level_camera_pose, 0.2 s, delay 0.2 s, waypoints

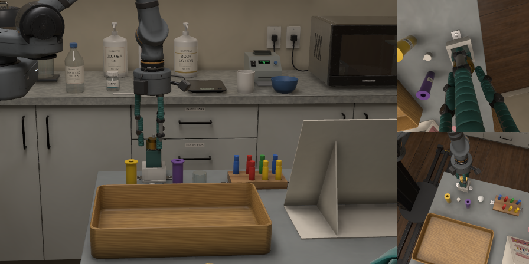R -117 519 1739, 1 100 0, -55 0 84, 51. Camera 629, 0 27 96, 100 -1 0
R471630685501600500445500584051

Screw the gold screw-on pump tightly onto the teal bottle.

R471630685500600500400500510051
